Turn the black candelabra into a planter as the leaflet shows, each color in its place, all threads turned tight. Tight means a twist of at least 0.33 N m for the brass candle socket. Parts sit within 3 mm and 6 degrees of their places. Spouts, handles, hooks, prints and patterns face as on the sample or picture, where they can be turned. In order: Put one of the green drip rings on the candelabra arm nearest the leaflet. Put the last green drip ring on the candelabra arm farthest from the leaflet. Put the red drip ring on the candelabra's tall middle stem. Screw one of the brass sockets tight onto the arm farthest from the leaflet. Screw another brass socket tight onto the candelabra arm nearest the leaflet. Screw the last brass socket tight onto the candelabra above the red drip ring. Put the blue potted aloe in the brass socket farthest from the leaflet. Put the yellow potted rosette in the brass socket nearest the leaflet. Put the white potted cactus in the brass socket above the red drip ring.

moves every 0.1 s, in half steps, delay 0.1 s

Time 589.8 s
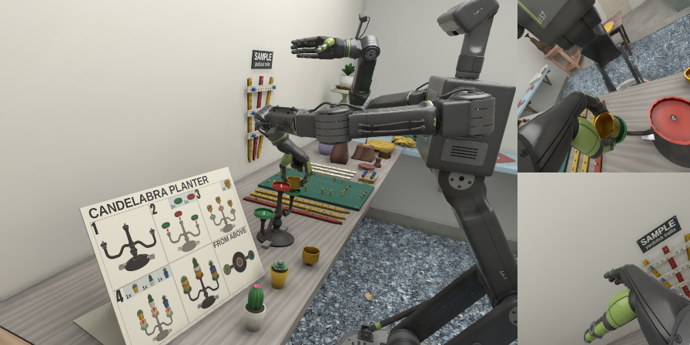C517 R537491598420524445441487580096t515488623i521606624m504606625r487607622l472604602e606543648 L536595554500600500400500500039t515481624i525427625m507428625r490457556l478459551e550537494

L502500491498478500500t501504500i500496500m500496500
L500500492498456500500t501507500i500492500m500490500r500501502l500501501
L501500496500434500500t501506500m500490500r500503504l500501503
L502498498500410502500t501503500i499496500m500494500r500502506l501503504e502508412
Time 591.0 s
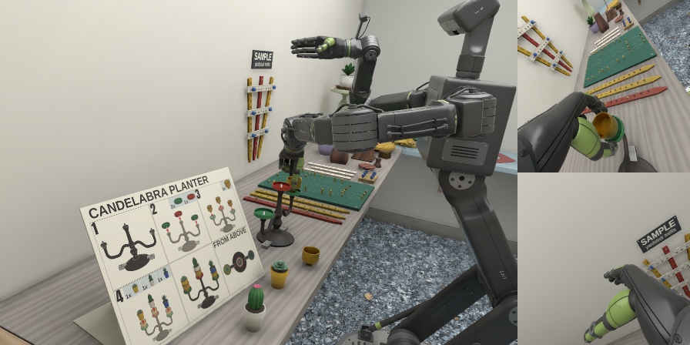C517 R537491597420524445441487580096t515488623i521606624m504606625r487607622l472604602e606543648 L536595553500600499498499400055t515489624i524418625m507418625r490460564l478461559e553532457

L500496500500434500500
L502500500500432502500
L500500498498424502500
L498498498500414502500e492524532
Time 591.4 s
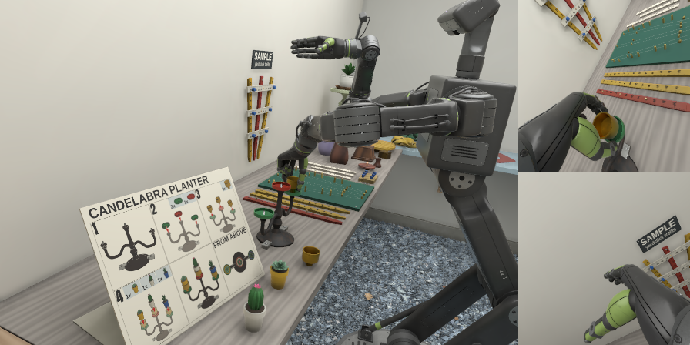C517 R537491597420524445441487580096t515488623i521606624m504606625r487607622l472604602e606543648 L536595553500600500546499411055t515489624i524418625m507418625r490460566l478461559e553530456

L498496500500404502500
L500496500500394502500
L500496500498388502500e486534590
L502498498498386502500t500497500i500502500m500503500
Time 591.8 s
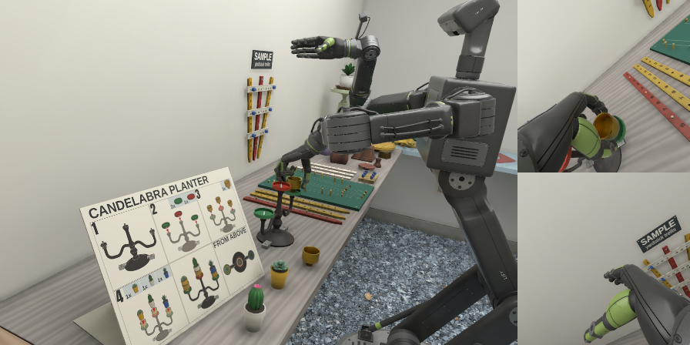C517 R537491597420524445441487580096t515488623i521606624m504606625r487607622l472604602e606543648 L536595553501600501592500460055t515489624i524418625m507418625r490460566l478461559e551536465

L502498498498400502500t500495500i500505500m500505500e497526594
L504498497498420500500t500495500i500505500m500505500e498504574
L504498497498450500500t500500501i500505500m500505500e497488549
L502498498498478500500t500501500i500505500m500505500
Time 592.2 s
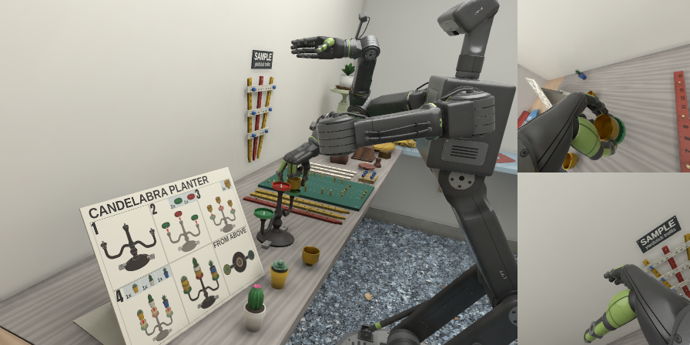C517 R537491598420524445441487580096t515488623i521606624m504606625r487607622l472604602e606543648 L535595553500600501595500531049t515486624i524422625m507422625r490460566l478461559e550541483

Li500505500m500505500
Li500505500m500505500
Li500505500m500505500
L502498498500502500500i500501500m500505500
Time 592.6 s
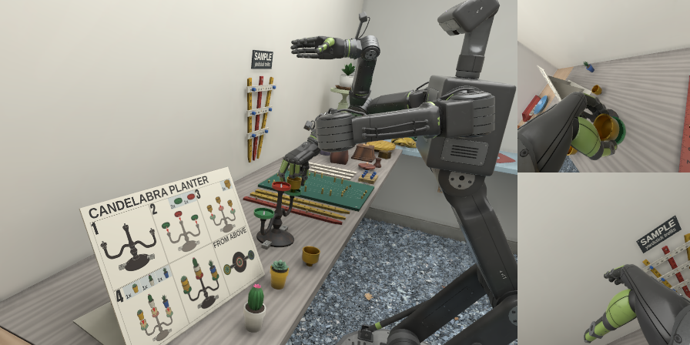C517 R537491598420524445441487580096t515488623i521606624m504606625r487607622l472604602e606543648 L535595553500600500591500541044t515487624i524428625m507428625r490460566l478461559e550539486

L502498500500526498500t500496500i500501500m500502499
L502498500500560498500t501486499i499506499m500505498r500500498l500500499
L502500500502586500500t502476496i499511497m499510496r500500497l501500497e497470429
L502500500502602500500t502473495i498513497m499513496
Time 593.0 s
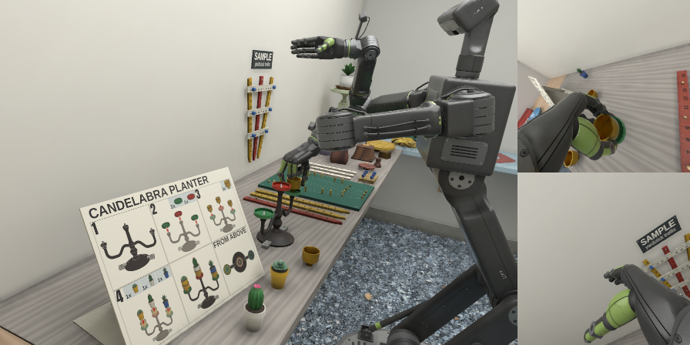C517 R537491598420524445441487580096t515488623i521606624m504606625r487607622l472604602e606543648 L535595553500600500598500521042t515486624i524429626m506429625r490460565l478461559e549538482

L502498500502612498500r500500497
L504498499502614498500t501473494i498515496m500514495r500500497l501500498e516470412
L504500497502604498500l500500498
L504500497502590498500t500474494r500500497l500500498e509456460
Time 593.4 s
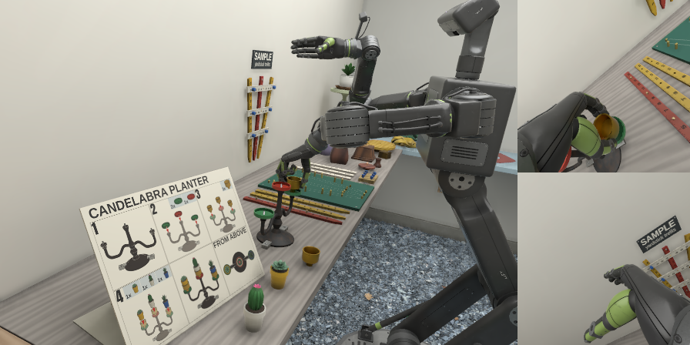C517 R537491598420524445441487580096t515488623i521606624m504606625r487607622l472604602e606543648 L536595554500600500583500444039t516484624i524429625m505430625r490460562l479461556e551531463

L506500497502582498500l500500498
L506498497502572498500
L503498495500562498500r500499498l500499498e496474503
L503498495500558498500
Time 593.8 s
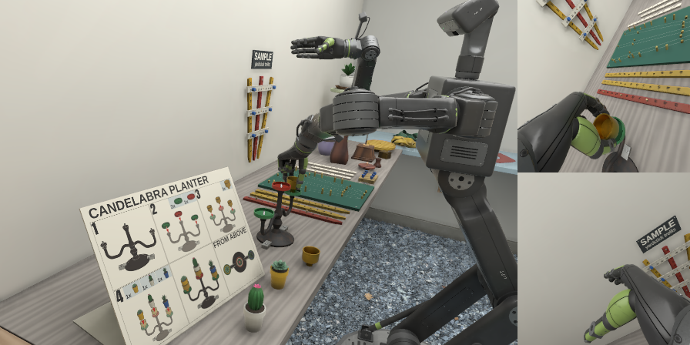C517 R537491598420524445441487580096t515488623i521606624m504606625r487607622l472604602e606543648 L536595554500600500535500406039t515484624i524429625m506430625r490460559l479461553e552523457

L503498495500558498500e499522504
L503498493500566498500r500499499l500499499
L503498493500572498500
L503498493502578498500
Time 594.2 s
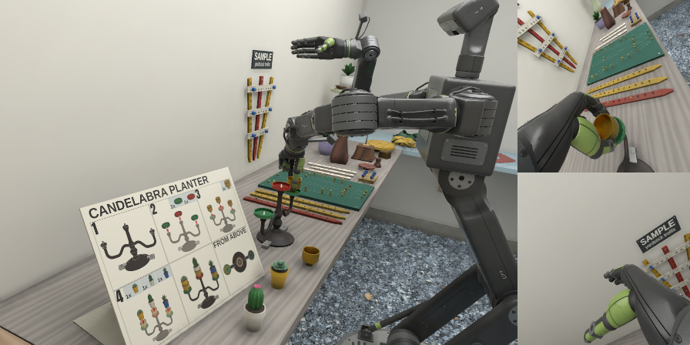C517 R538491598420524445441487580096t515488623i521606624m504606625r487607622l472604602e606543648 L536595554499600500491500400039t515483624i524429625m506430625r490459557l478459552e552525459

L503498493502592498500r499499499l500499499
L503496493500606498500
L502496491500614498500e486512607
L500496492500612498500e489502616
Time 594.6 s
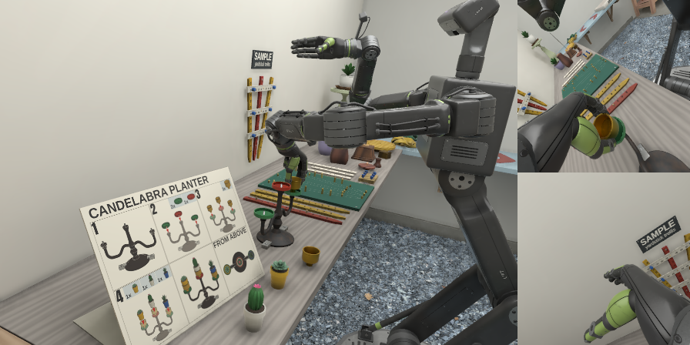C517 R538491598420524445441487580096t515488623i521606624m504606625r487607622l472604602e606543648 L536595553499600501432500427039t515483624i524429625m506429625r490458556l478458551e550534470

L499496494500602498500e498496608
L499494494498586498500
L499494494498552498500
hold
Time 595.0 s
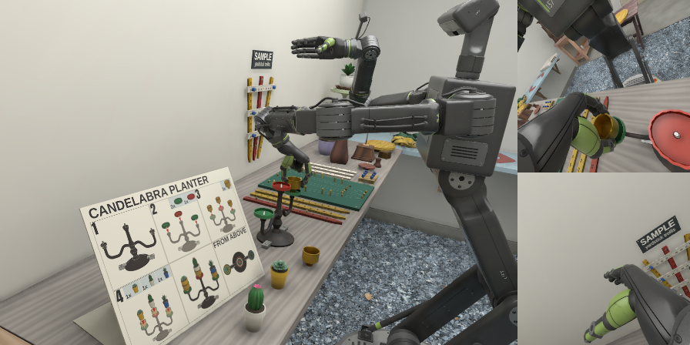C517 R538491598420524445441487580096t515488623i521606624m504606625r487607622l472604602e606543648 L537595553500600501400500492039t514483624i524429625m506429625r490458556l478458551e549533491

hold
hold
L502498498500500500500
hold
